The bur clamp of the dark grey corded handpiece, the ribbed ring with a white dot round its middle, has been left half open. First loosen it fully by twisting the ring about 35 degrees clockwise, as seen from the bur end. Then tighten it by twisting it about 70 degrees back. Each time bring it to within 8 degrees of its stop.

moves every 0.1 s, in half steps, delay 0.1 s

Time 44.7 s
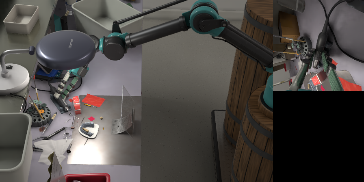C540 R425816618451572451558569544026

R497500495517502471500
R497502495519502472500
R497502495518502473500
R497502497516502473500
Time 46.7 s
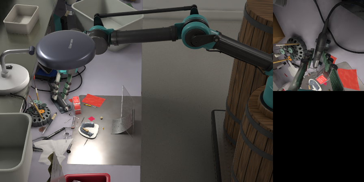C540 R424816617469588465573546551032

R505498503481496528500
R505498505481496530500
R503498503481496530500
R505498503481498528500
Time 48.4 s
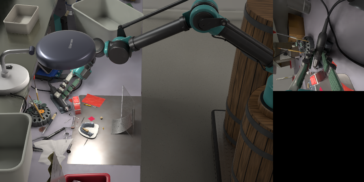C540 R426817618441557443544582536026

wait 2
R502500498
R500502498
R500502498506500493500
R498500498510502484500
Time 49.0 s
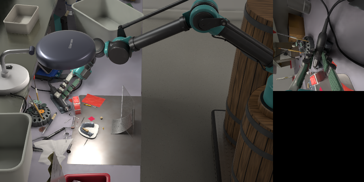C540 R426817618442559444546581537026

R499500496516502477500
R499500496518502473500
R497500495519502472500
R497500495519502470500
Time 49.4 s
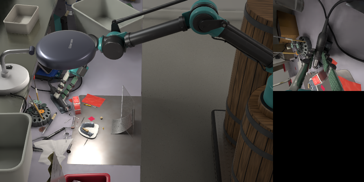C540 R425816618453575453560566545026

R497502495519502470500
R497502495519502472500
R497502497519502472500
R497502497519502472500
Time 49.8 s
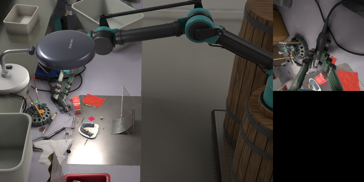C540 R424816617471589465574544551026

R497504497516502477500
R498504498512502484500
hold
R502506498503500497500
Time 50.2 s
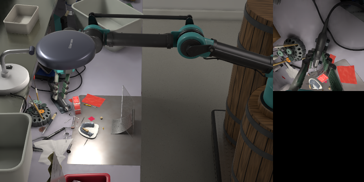C540 R424815617482595473579530553026

hold
R502506500
hold
hold
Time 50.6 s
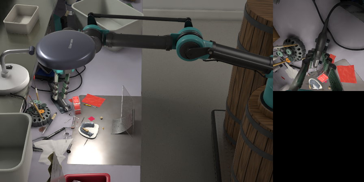C540 R424815617482595473579530553026

R502502500
R502498500500500500514
hold
hold
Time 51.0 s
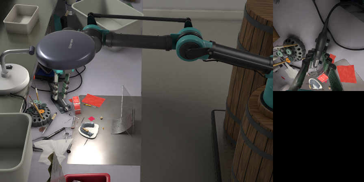C540 R424815617482595473579530553026

hold
hold
hold
R504494501
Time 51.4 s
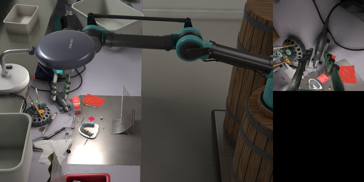C540 R424816617482595473579530553040

R503494503499500504500
R505490503496500509500
R509484506491498512500
R512476511488498516500
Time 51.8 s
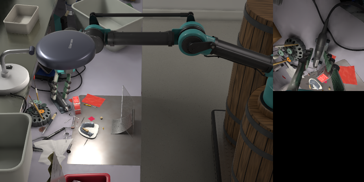C540 R424814617478593470577536553040

R516464518487498522500
R526452522486498524540
R534444532487498522540
R537440535488498518540
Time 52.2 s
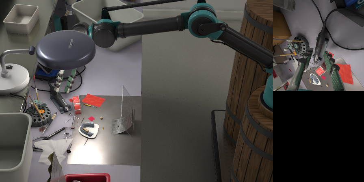C540 R429806622464585461569552550041

R534444532491498510540
R527452527497500505540
R520466519499500504540
R515476514500500502540
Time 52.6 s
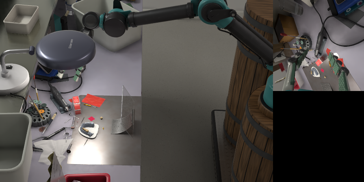C540 R435796628459581458566558548088

R508486508498500500528
hold
R500496500
hold
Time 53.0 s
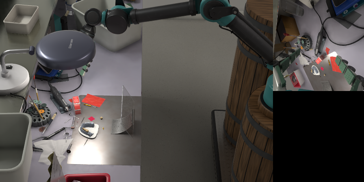C540 R435795629459581457566559547116

hold
hold
hold
hold
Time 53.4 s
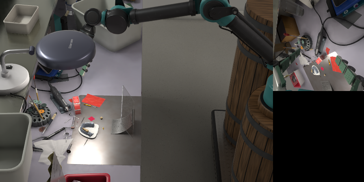C540 R435795629459581457566559547116

hold
hold
hold
hold
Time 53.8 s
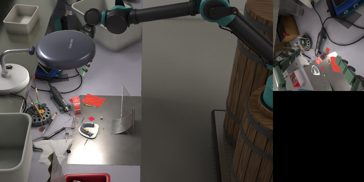C540 R435795629459581457566559547116

done
